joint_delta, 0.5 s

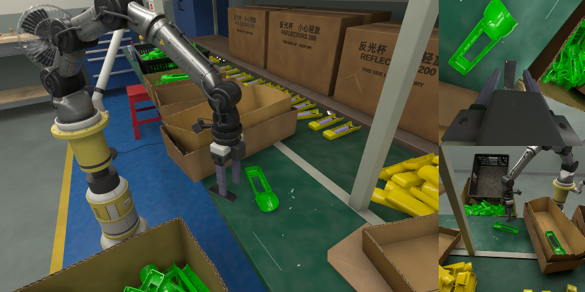R joints 7 45 19 66 0 50 10, 547 -67 48, 0 0 -100, -30 -95 0, 46. Camera 722 -526 481, -33 78 -54, 93 36 -6

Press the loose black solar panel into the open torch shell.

R496538506477500477499500
